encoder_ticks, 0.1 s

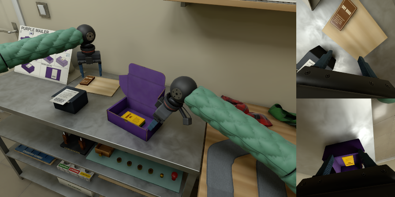R joints 86 36 -76 106 93 -78 -7, 763 -3 75, 10 41 -91, -97 23 0, 75. L joints 105 45 -98 71 99 -96 -119, 938 423 116, 0 0 -100, 58 -82 0, 80. Torso joints 470. Base. Camera 242 -136 563, 78 26 -57, 35 -94 5
3032,2459,1187,3252,3109,1166,1964,75,3237,2563,935,2855,3169,961,690,80,470,0,0,2048

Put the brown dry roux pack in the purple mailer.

3028,2456,1178,3252,3100,1166,1966,75,3224,2539,946,2753,3153,956,525,83,469,0,0,2048
